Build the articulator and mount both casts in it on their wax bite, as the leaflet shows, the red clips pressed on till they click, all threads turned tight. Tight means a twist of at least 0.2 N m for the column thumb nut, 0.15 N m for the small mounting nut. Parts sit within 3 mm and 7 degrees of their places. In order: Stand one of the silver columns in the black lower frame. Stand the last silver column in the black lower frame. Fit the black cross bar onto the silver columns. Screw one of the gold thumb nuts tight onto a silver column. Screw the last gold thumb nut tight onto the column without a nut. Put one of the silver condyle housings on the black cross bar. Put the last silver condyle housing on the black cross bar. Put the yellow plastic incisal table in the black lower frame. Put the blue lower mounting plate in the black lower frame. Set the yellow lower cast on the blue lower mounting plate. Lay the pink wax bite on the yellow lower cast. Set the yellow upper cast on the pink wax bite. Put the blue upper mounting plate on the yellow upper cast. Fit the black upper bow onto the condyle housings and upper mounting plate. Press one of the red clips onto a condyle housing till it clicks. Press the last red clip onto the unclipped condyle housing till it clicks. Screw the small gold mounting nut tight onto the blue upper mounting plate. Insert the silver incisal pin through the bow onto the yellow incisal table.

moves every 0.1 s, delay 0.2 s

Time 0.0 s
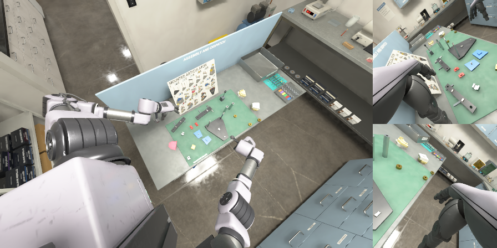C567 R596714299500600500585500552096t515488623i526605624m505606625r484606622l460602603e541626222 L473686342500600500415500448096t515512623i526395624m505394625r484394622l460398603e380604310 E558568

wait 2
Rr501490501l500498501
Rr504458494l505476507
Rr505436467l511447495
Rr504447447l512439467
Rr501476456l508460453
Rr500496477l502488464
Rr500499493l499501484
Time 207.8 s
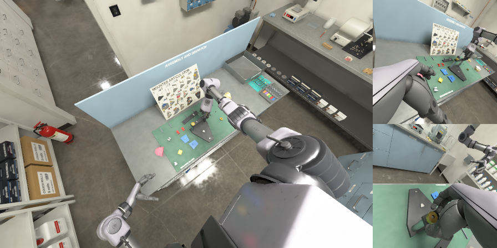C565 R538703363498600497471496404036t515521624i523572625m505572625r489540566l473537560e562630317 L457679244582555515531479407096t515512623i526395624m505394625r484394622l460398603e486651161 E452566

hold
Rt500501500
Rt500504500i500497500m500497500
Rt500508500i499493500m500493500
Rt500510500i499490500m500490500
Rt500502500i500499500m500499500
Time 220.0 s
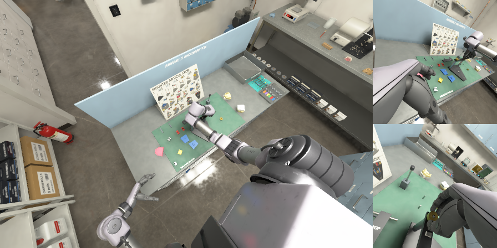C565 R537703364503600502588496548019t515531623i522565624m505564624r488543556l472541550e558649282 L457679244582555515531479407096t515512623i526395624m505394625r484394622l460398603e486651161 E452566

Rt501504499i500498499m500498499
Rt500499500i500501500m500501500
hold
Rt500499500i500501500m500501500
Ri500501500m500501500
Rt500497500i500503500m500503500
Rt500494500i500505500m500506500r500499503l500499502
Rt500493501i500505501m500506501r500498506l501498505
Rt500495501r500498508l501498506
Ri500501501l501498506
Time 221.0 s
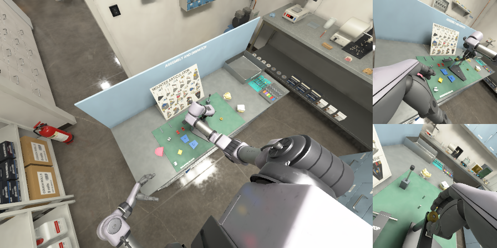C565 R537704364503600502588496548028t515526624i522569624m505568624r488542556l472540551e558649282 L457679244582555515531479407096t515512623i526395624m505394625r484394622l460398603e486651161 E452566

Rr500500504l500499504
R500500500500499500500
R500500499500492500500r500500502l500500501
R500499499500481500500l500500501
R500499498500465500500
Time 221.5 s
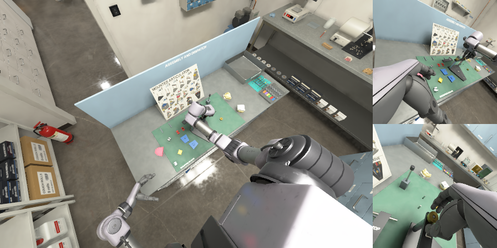C565 R537704364503600502587496548035t515522625i523572626m505572625r489540565l473538559e558649282 L457679244582555515531479407096t515512623i526395624m505394625r484394622l460398603e486651161 E452566

R500499498500452500500
R501500498500445500500
R501500498500443500500
R501499499500442501500
R501499500500443501500
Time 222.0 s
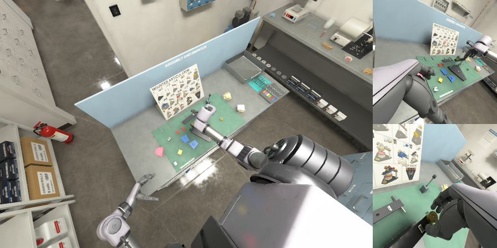C565 R537703363502600503540496591035t515522625i523572626m505572625r489540566l473538559e575649274 L457679244582555515531479407096t515512623i526395624m505394625r484394622l460398603e486651161 E452566

R501499501500443501500
R501498502499445502500
R500497502499449502500
R500497501499453501500
R499498500499454501500
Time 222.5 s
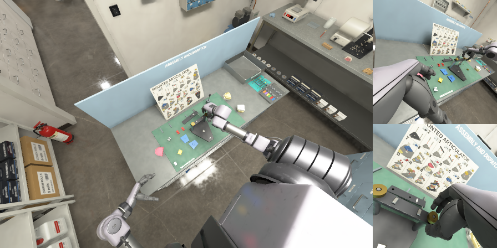C565 R537703363499600503444497583036t515522625i523572626m505572625r489540566l473538559e602637281 L457679244582555515531479407096t515512623i526395624m505394625r484394622l460398603e486651161 E452566

R498498501499455501500
R498497501499454501500
R499499500499449501500
R501499500499446501500
R500499499498444501500
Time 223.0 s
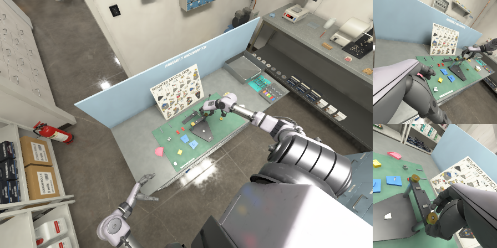C565 R537703363498600502403498523036t515522625i523572626m505572625r489540566l473538559e605626300 L457679244582555515531479407096t515512623i526395624m505394625r484394622l460398603e486651161 E452566

R499499499498443500500
R498499500499443499500
R499499500499444499500
R499500501498455499500
R500501501498469498500
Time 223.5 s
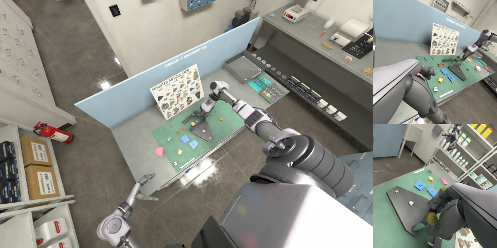C565 R537703363497600499426497433036t515521625i523572626m505572625r489540566l473538559e578630313 L457679244582555515531479407096t515512623i526395624m505394625r484394622l460398603e486651161 E452566

R501501501499483498500
R500500500
hold
hold
Rt500502500i500498500m500499500
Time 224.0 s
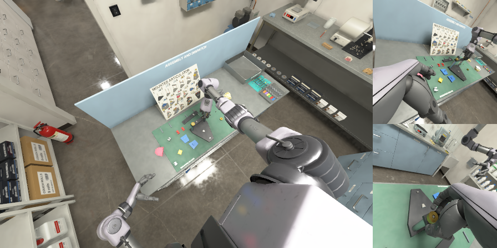C565 R537703364499600496476496403036t515521625i523572626m505572625r489540566l473538559e558629318 L457679244582555515531479407096t515512623i526395624m505394625r484394622l460398603e486651161 E452566

Rt500506500i499494500m500495500
Rt500509500m500492500
Rt500506500i499494500m500495500
Rt500505500i499494500m500495500
Rt500502499i500498499m500499499
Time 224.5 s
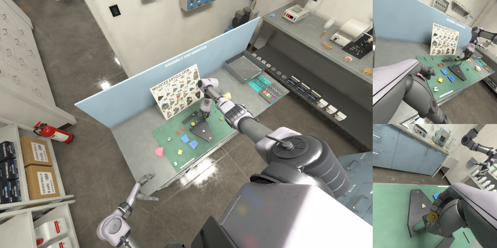C565 R537703364499600496476496403024t515528625i522567626m505567625r489540566l473538559e558629318 L457679244582555515531479407096t515512623i526395624m505394625r484394622l460398603e486651161 E452566

Rt501509497i500496498m500496498r500500498l500500499
Rt501515495i499493497m500494497r500500497l500500497
Rt502517495i499491498m500493498
Rt501514496i499493498m500495498r500500497
Rt501511497i500494499m500496499r500500497l500500498
Rl500500498
R500500500500501500500r500500497l500500498
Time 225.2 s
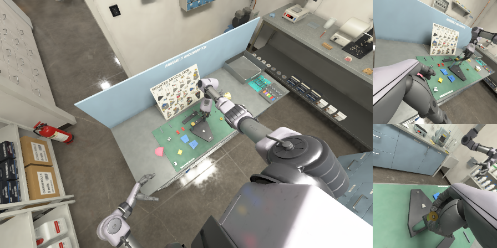C565 R537703364499600496476496403019t515530624i522564625m505564625r489540563l473538557e558629318 L457679244582555515531479407096t515512623i526395624m505394625r484394622l460398603e486651161 E452566

R500500500500508500500l500500498
R500500499500518500500
R500500499501533500500t502511497r500501497l500501498
R500499497501547500500
R500499497500554501500t502513497i499493498l500501498
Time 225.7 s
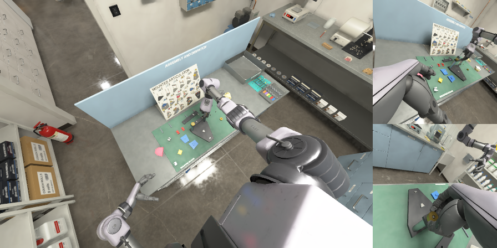C565 R537703364499600496465496406020t514530624i522564626m505564625r489540559l473538554e562629317 L457679244582555515531479407096t515512623i526395624m505394625r484394622l460398603e486651161 E452566

R500499497500557502500t503515496m500495498r500501499
R499499497500558502500t503517495i499492498m500494498r500502499l500501499
R499499497500557501500
R498499498501552501500t504516495l500501499
R498498499501549501500i499492497
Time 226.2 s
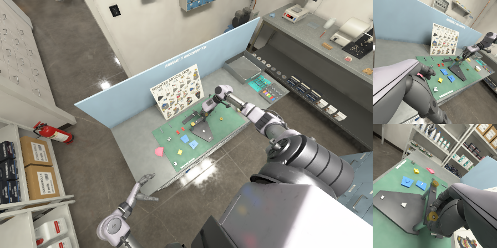C565 R537703363498600499404498472019t514530624i522564625m505564625r488542556l473539551e596627306 L457679244582555515531479407096t515512623i526395624m505394625r484394622l460398603e486651161 E452566

R498498499501545502500
R499499500502544501500
R499500500502545501500
R499501500502549500500
R500501501501553500500
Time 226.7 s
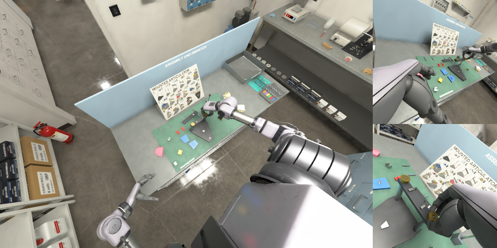C565 R537703363498600501416498555019t515531624i522565625m505564625r488543556l472540550e608629290 L457679244582555515531479407096t515512623i526395624m505394625r484394622l460398603e486651161 E452566

R499500500501554500500
R499500499501555499500
R498500499501556499500
R498500499501557498500
R498500500501557498500
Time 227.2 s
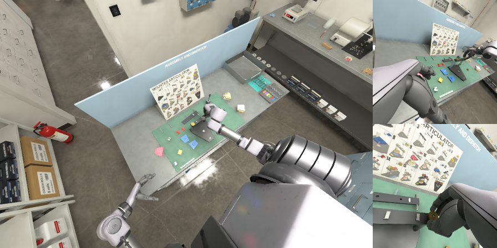C565 R537703363499600503493497600019t515531624i522565625m505564625r488543556l472540550e591645274 L457679244582555515531479407096t515512623i526395624m505394625r484394622l460398603e486651161 E452566

R498500500500556499500
R499501500500545499500
R500501501500532498500t502514496i499489497m500493497
R500501500499517499500
R500500500499507499500t501512496i499491497m500494497
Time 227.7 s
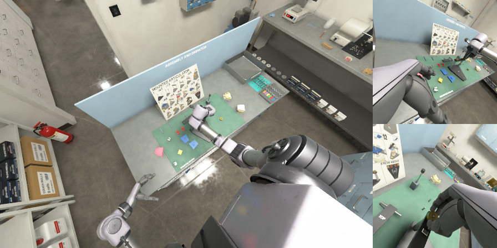C565 R537704363502600503577497563019t515531624i522566625m505564625r488543556l472540550e563650278 L457679244582555515531479407096t515512623i526395624m505394625r484394622l460398603e486651161 E452566

Rt502513496i499490497
Rt501509497i499493498m500496499
Rt501509498m500496499
Rt500504499i500497499m500498499
Rt500501500i500501500m500500499
Rt500499500m500501500
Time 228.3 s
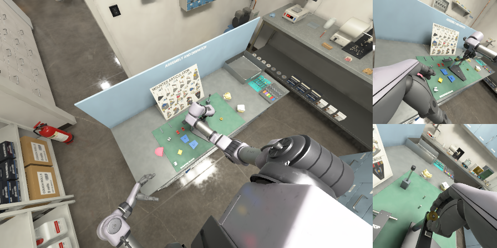C565 R537704363504600502586496550019t515531624i522565625m505564625r488543556l472540550e559649282 L457679244582555515531479407096t515512623i526395624m505394625r484394622l460398603e486651161 E452566

Ri500501500
Rt500499500m500501500
Rt500498500i500502500m500502500
Rt500494500i501506500m500506500r500499502l500499502
Rt500493500m500506500r500498506l500499504
Ri500503500r500497506l501498507
R500500500r500498507
Rr500499505l500499505
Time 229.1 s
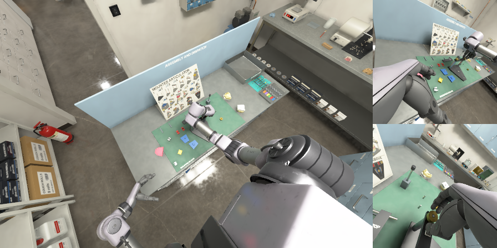C565 R537704363504600502586496550032t515524624i523572625m505571625r488542558l473539552e559649282 L457679244582555515531479407096t515512623i526395624m505394625r484394622l460398603e486651161 E452566

hold
Rt500498501r500500502
R500500500500499500500
R500500500500493500500
R500500499500483500500
R500500498500467500500t500497500
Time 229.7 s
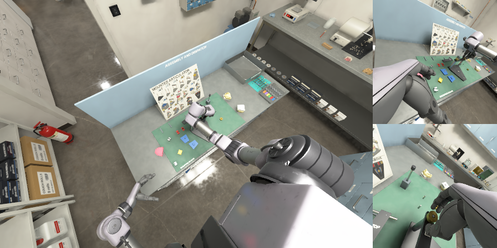C565 R537704363504600502586496551035t515523624i523572625m505572625r489540566l473537559e559649282 L457679244582555515531479407096t515512623i526395624m505394625r484394622l460398603e486651161 E452566

R500500497500451500500t499497500
R500500497500442500500t499496500
R500500498500440501500
R501499500500438501500t500499500
R502498501500440501500t500501500
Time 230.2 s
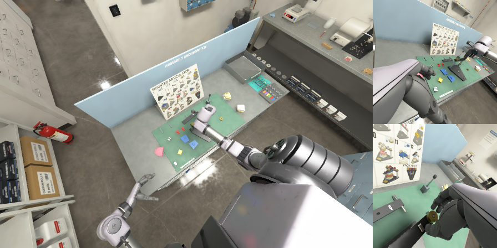C565 R537703363503600503548496588035t515522624i523572625m505572625r489540566l473538559e576649273 L457679244582555515531479407096t515512623i526395624m505394625r484394622l460398603e486651161 E452566

R502498501500443501500t500502500
R501498502500447501500
R500498502499450502500
R499497501499454501500
R499496501499455501500
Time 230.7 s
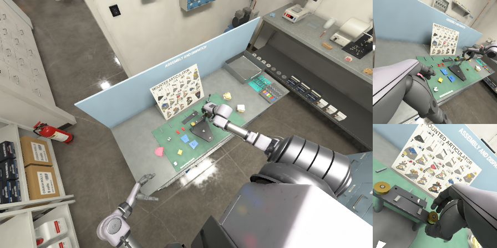C565 R537703363499600503439497579036t515521625i523572625m505572625r489540566l473538559e603636282 L457679244582555515531479407096t515512623i526395624m505394625r484394622l460398603e486651161 E452566

R499497500499454500500
R499498500499453501500
R499499500499450501500
R500500500498446501500
R500500500498444501500
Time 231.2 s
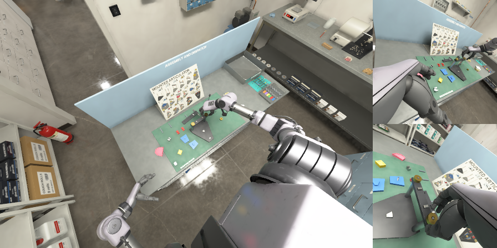C565 R537703363498600501400498509036t515522625i523572625m505572625r489540566l473538559e605625301 L457679244582555515531479407096t515512623i526395624m505394625r484394622l460398603e486651161 E452566

R501500501498457500500
R502501502499472500500
R502502501499485499500
hold
hold
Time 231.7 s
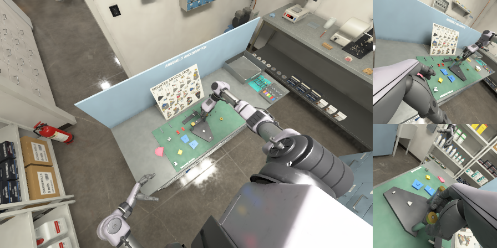C565 R537703363496600498424496436036t515522625i523572625m505572625r489540566l473538559e582630312 L457679244582555515531479407096t515512623i526395624m505394625r484394622l460398603e486651161 E452566

hold
Rt500503500i500498500m500499501
Rt500506500i499495500m500495501
Rt500509500i499491500m500492500
Rt500505500i500495500m500494500
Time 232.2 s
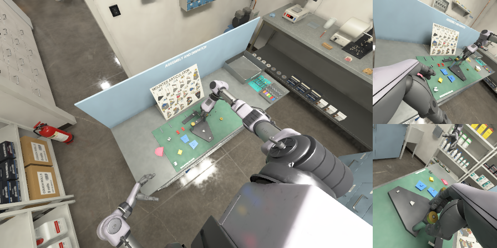C565 R538703363498600497427496432034t515523625i523571625m505572625r489540566l473538559e580630313 L457679244582555515531479407096t515512623i526395624m505394625r484394622l460398603e486651161 E452566

Rt500505500i500495500m500494500
Rt500501500i500499500m500499500
Rt501514496i499493498m500494497r500500498l500500499
Rt503525491i499488496m500489495r500500497l500500497
Rt503528489i499487495m500487494
Rt503527489i499486495m500486494r500500497
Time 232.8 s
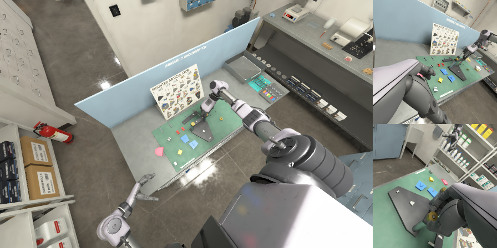C565 R538703363498600497427496432019t515530624i522564625m505565625r489540565l473538559e580630313 L457679244582555515531479407096t515512623i526395624m505394625r484394622l460398603e486651161 E452566

R499499500r500500497l500500498
Rl500500498
R499499500500502500500r500500497l500500498
R499500500500510500500t503525490i499487496l500501498
R499500499500520500500
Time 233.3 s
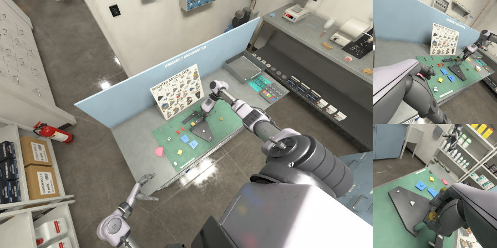C565 R538703363498600497427496432017t515531624i522563625m505564625r489540561l473538555e579630313 L457679244582555515531479407096t515512623i526395624m505394625r484394622l460398603e486651161 E452566

R500499498500535500500m500487495r500501498l500501498
R499499497501547500500t503525491i499488496m500488495r500501498l500501498
R498498497501552500500
R498498498501552501500t503524491i499489496r500501499
R498498499501549502500t503523492i499490497l500501499
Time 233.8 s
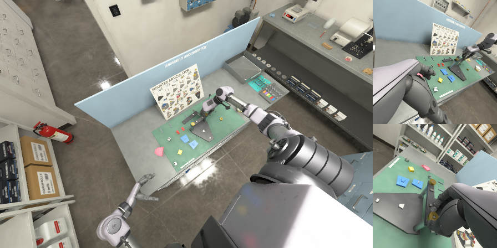C565 R537703363498600499402498481017t514531624i522562625m505564625r488541557l473539552e596628306 L457679244582555515531479407096t515512623i526395624m505394625r484394622l460398603e486651161 E452566

R499499500501545502500t503521493m500489496r500501499
R500500500501538501500i499491497r500501499
R501502500501529501500t504520493
R502502500501518500500
R502501500501508500500
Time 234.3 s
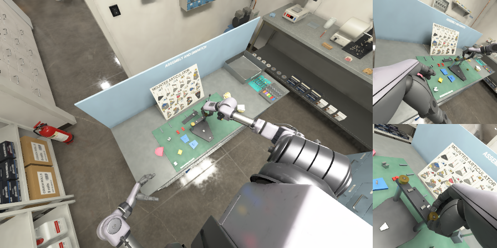C565 R537703363497600501417497556018t514531624i522563625m505565625r488542556l472540551e608629291 L457679244582555515531479407096t515512623i526395624m505394625r484394622l460398603e486651161 E452566

Rt503521493i499490497m500488495
Rt503522492i499489496
Rt503523491i499488496m500487494
Rt505531486i499484494m500483492
Rt505532486i499483494m500482492
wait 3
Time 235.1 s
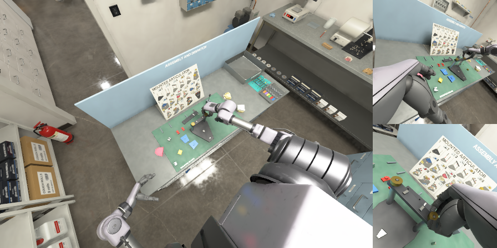C565 R537704363496600503424495565017t515532624i522563625m505565625r488543556l472540551e607632287 L457679244582555515531479407096t515512623i526395624m505394625r484394622l460398603e486651161 E452566

R501501500500505499500
R500502500500512499500
R499501500500517499500
R500501500500519499500
R500501500500521499500
R500501500500523500500
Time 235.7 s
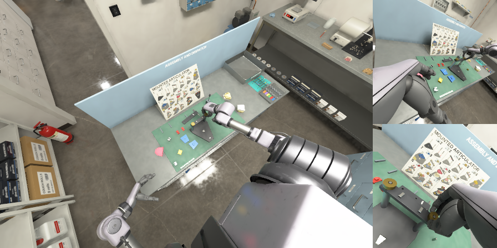C565 R537704363497600503437496577017t515532624i522562625m505564625r488543556l472540551e605635283 L457679244582555515531479407096t515512623i526395624m505394625r484394622l460398603e486651161 E452566

R500501500500526500500
R500501499500526500500
R500501499500526499500
R500501499500526499500
R500501499500526499500
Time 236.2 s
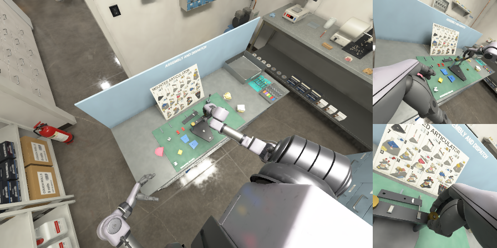C565 R537704363498600504474496597017t514532624i522562625m505565625r488543556l472540551e597642276 L457679244582555515531479407096t515512623i526395624m505394625r484394622l460398603e486651161 E452566

R500501499500525500500
R500501499500523500500
R500501499500521499500t507532486m500481491
R501501499499518499500
R501502499499515499500
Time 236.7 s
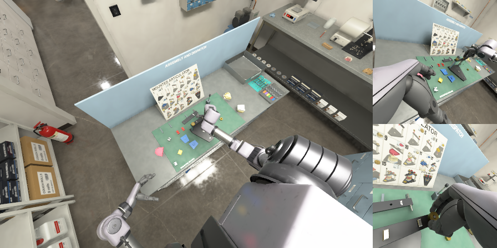C565 R536704363500600504514496599017t513532624i522562625m505565626r488543556l472540551e584647273 L457679244582555515531479407096t515512623i526395624m505394625r484394622l460398603e486651161 E452566

R501502499500509500500
R500501499500504500500
R501501498t510532485m500480490
hold
R501501499499501500500
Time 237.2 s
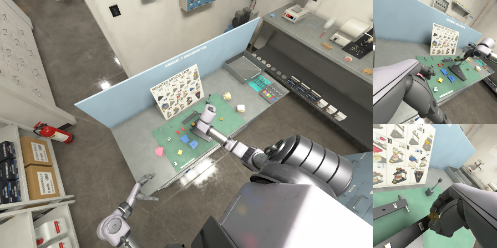C565 R536704363501600504534495594017t511532624i522562625m505565626r488543556l472540551e577649273 L457679244582555515531479407096t515512623i526395624m505394625r484394622l460398603e486651161 E452566

R500501499499505500500
R500501499499509500500
R500501499500513500500
R500501499500515500500t510532486
R500501499499516499500
